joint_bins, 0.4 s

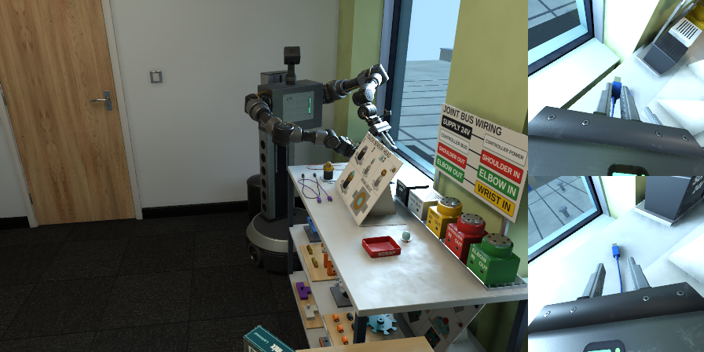R joints 79 11 -92 79 -25 -32 -81, 715 68 856, 69 49 -53, 58 -82 0, 40. L joints 115 13 -120 91 -65 -23 0, 709 164 973, 72 16 -68, 21 -98 0, 16. Torso joints 627. Base. Camera 2077 -1309 1601, -81 45 -38, 49 87 -2

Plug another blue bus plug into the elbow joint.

127 118 126 105 134 141 121 93 128 128 128 128 128 128 128 16 128 128 128 128
